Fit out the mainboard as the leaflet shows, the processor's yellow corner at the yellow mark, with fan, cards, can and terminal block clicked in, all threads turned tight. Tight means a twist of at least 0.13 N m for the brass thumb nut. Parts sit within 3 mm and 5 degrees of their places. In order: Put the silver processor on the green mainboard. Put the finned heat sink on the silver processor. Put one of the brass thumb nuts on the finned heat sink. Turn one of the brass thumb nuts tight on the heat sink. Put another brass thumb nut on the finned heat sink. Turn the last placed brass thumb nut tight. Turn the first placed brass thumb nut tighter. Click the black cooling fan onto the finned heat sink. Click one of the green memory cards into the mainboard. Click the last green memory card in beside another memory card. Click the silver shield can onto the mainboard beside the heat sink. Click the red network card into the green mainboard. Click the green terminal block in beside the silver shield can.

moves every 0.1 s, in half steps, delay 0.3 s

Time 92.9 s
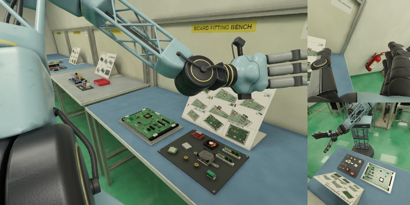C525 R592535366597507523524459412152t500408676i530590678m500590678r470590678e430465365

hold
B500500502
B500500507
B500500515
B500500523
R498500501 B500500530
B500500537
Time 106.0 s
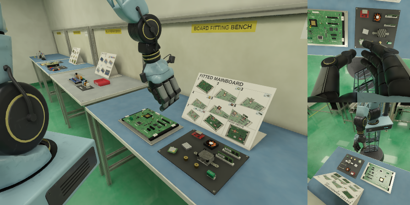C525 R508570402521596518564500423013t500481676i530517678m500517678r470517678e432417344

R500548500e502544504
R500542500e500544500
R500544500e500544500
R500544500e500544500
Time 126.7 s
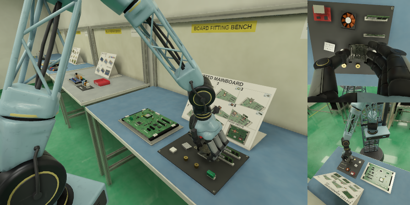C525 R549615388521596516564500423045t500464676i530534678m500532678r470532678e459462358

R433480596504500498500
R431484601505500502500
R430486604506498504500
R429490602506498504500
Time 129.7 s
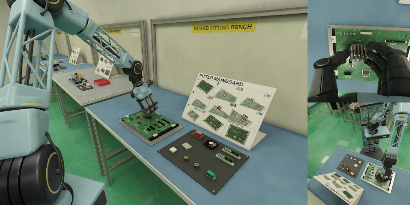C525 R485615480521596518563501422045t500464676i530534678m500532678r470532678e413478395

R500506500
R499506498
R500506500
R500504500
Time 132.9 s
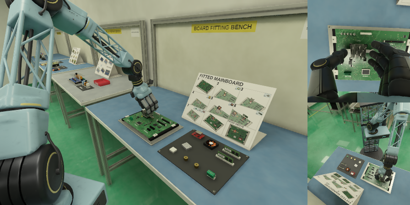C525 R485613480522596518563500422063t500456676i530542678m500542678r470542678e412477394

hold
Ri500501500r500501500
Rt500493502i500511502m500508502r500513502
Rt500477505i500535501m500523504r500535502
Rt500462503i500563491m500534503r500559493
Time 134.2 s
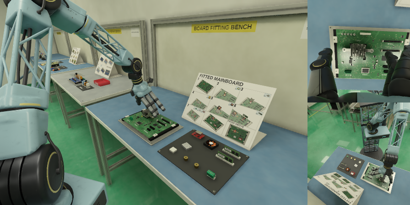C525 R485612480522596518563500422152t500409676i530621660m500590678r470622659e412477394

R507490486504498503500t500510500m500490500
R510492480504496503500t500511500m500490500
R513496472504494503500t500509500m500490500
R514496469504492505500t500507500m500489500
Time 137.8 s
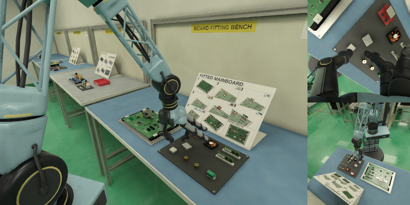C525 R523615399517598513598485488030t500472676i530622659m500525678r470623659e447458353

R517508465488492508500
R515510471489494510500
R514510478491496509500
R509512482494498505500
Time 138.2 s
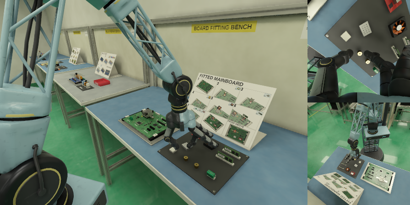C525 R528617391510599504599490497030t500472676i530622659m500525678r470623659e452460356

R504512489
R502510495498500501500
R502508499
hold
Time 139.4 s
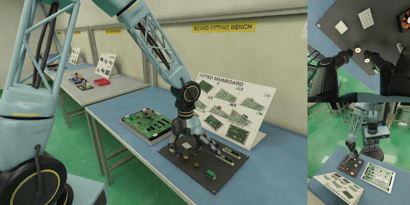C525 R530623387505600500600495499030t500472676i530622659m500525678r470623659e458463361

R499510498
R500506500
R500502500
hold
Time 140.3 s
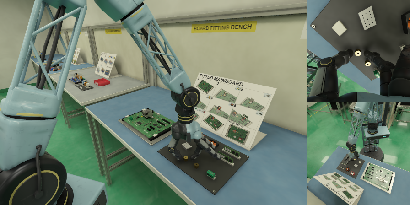C525 R530627387505600500600495499027t500474676i530622660m500523678r470622659e461465363

Rt500505500m500495500
Rt500505500m500495500
Rt500501500m500499500
Rt500504498i500502498m500494497r500501499
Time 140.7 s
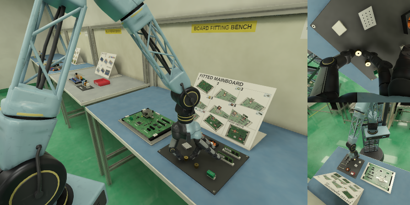C525 R530627387505600500600495499016t500479676i530621660m500518678r470622659e461465363

Rt500507497i500499501m500488495r500497502
Rt500510496i500495504m500485494r500493505
Ri500492506r500492506
Ri500492506r500494504
R500496500i500492506r500498502
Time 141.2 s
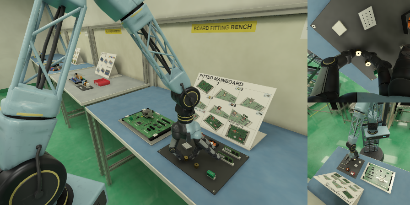C525 R530627387505600500600495499013t500480676i530619662m500516678r470619662e461465363

R500492500t500510497i500492505
R500486500i500494504r500502499
R500480500i500498501
R500474500i500497502
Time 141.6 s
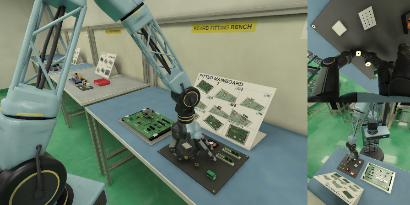C525 R530626387505600500600495499012t500480676i530611668m500516678r470607671e460465363

R500472500
R500480500
R500492500
hold
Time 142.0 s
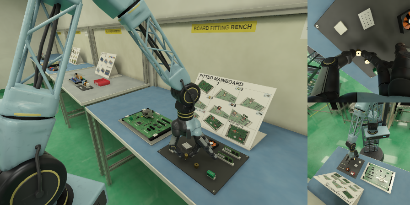C525 R530622387505600500600495499012t500481676i530606672m500516678r470608671e457463360

hold
R494492512505496496500
R487482528509492491500
R474478552515484484500
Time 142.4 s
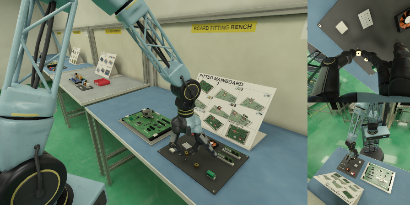C525 R530620387505600500600495499012t500481676i530603673m500516678r470607671e457462360

R464480573518474478500
R456482594518464478500
R451482607514458482500
R450484614507456488500
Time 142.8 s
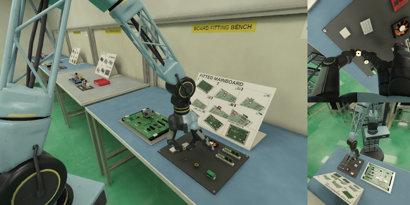C525 R527617395513599508599487507012t500481676i530603673m500516678r470607671e451459354

R450488614502454490500
R450490614499454494500
R451490616499454494500
R452492618499454494500
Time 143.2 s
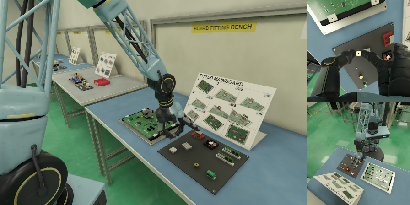C525 R517614417520596520591474533012t500481676i530603673m500516678r470607671e446458355

R449494617498454492500
R452498618492454497500
R453500615484456503500
R458502608475462512500
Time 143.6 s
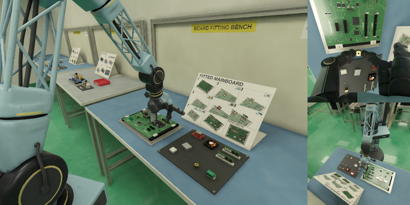C525 R507612441517595525573471561012t500481676i530603673m500516678r470607671e445461363

R465506594469470515500
R477516564475480512500
R487522537486490509500e508536554
R493514514495498504500e502518528
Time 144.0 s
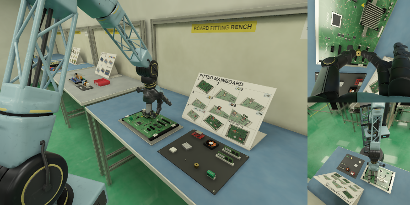C525 R497612464507599515553484583012t500481676i530603673m500516678r470607671e448469379

R496504506
R502500499500500500500
hold
hold
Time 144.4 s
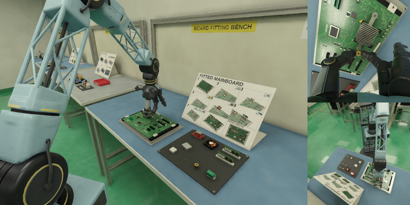C525 R494616471502600505548495588012t500481676i530603673m500516678r470607671e449474387

R500504500
R502508499502500499500
R502508499
R500506500
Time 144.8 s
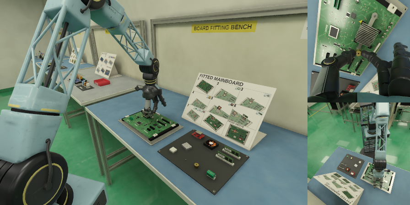C525 R494616471502600505548495588012t500481676i530603673m500516678r470607671e450474387

R500506500
R500508500
R500506500
R500506500
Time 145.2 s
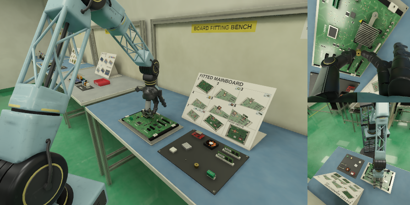C525 R494617471502600506548494588012t500481676i530603673m500516678r470607671e450475387

R500506500
R500504500500506500500
R502502499500538500500
R500504500500574500500
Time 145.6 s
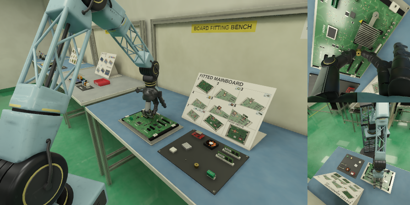C525 R494619471502600506548494588012t500481676i530603673m500516678r470607671e450475388

R500504500500596500500
R500502500500600500500t500509496i500501499m500488495r500501499
R500502500500574500500t500504498m500494498r500501500
R500502500500536500500t500500499i500501500m500500501
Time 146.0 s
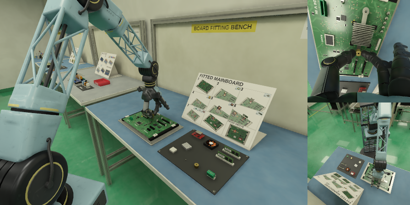C525 R494619471504600505580494560012t500481676i530603673m500516678r470607671e444476391

Rt500499500i500500501m500501500r500501499
hold
Rt500499500m500501499r500499501
Ri500499500m500502500r500498502
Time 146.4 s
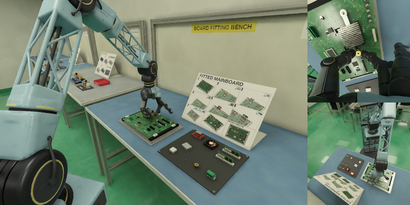C525 R494619471505600503595494530015t500479676i530605672m500517678r470607671e440477393

Rt500495500i500504497m500505500r500502499
Rt500495500i500514490m500505500r500510493
Rt500496500m500504500r500513490
Rt500499500i500522484r500509493
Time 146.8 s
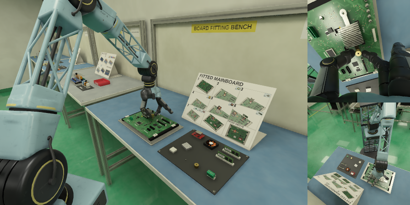C525 R494619471505600503595494530018t500477676i530600675m500519678r470606672e440477393

R500500500497478504500r500505496
R501500502494442507500i500511491r500505496
R505498502493430508500i500505496
R504498503495454504500i500503497r500505496
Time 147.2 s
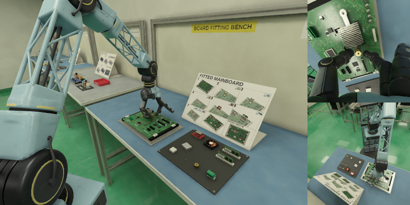C525 R494619471504600503593495535026t500474676i530618663m500523678r470614666e441477393

Rr500505496
Rr500505496
Rr500505495
R495500498r500504496
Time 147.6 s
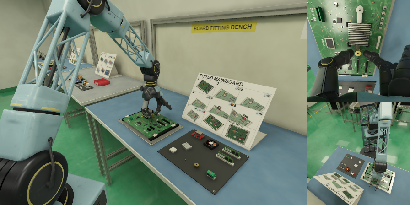C525 R494619471500600500577500564025t500474676i530623658m500523678r470619662e446478393

R474500497r500504496
R466498494
R488498488
R512500479
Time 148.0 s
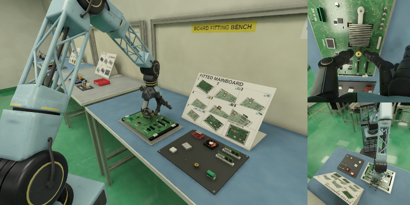C525 R492619471500600500577500564026t500474676i530624657m500523678r470620661e446477392

R519502469m500493499
R522502476m500492499
R541500512m500490498
R549500539m500491498
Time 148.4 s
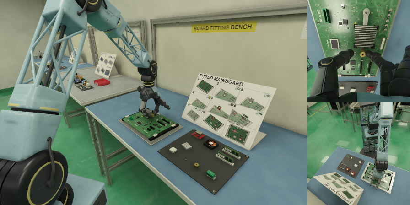C525 R492619468500600500577499564032t500474676i530624657m500529679r470621660e445476390

R522502538m500498499
R488500526m500502500r500505496
R477500531t500506499
R476502525t500508498
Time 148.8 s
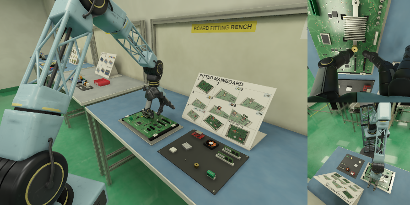C525 R499619471500600499577501564027t500470677i530624657m500520678r470621660e449479393

R461500492t500510498r500501499
R459500464t500510497
R480498463t500504499
R511500473t500499500
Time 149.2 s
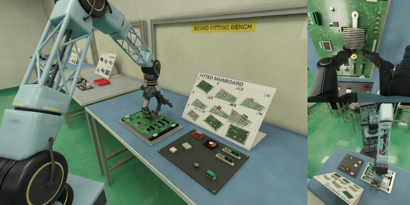C525 R493619474500600500577500564026t500473676i530624657m500522678r470625657e446479394

R519502469
R522500476m500493499
R541500512m500492498
R549500539m500492498
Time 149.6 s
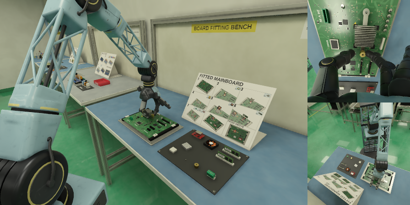C525 R492619468501600500577499564029t500476675i530624657m500529679r470625657e445476390

R522502538m500498499
R488500526m500501500
R477500531m500502501
R473502526t500507499
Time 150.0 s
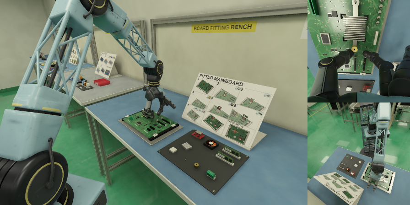C525 R499619471500600499577501564028t500470677i530624657m500521677r470625657e449479393

R458500496t500510498
R457500465t500510498
R482498462t500504499
R511500473t500499500
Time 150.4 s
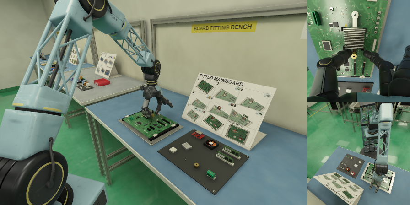C525 R493619474500600500577500564027t500473676i530624657m500523678r470625657e446479394

R519502469
R522500476m500493498
R541498512m500491497
R549500539m500492497
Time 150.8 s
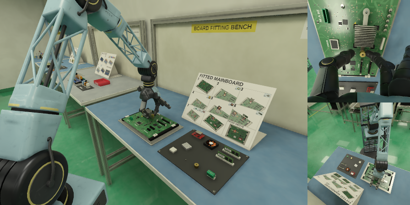C525 R492619468501600500577499564030t500476676i530624657m500529680r470625657e445476390

R522502538m500498499
R488500526m500502501
R477500531t500506499
R473502526t500508498
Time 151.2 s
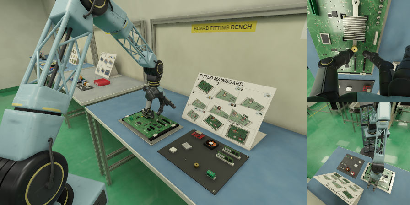C525 R499619471500600499577501564027t500470677i530624657m500521677r470625657e449479393

R458500496t500510498
R457500465t500510497
R482498462t500504499
R511500473t500499500
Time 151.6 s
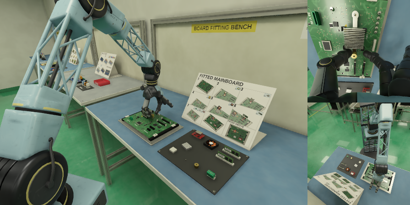C525 R493619474500600500577500564026t500473676i530624657m500523678r470625657e446479394

R519502469m500494499
R522500476m500493498
R541500512m500491498
R549500539m500492498
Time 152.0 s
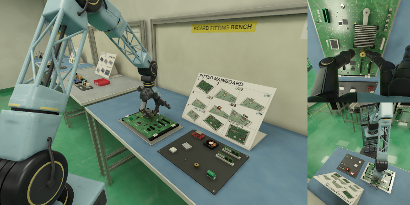C525 R492619468501600500577499564029t500476675i530624657m500529679r470625657e446476390

R522502538m500498500
R488498526m500501500
R477500531t500505499m500502500
R473502526t500507499
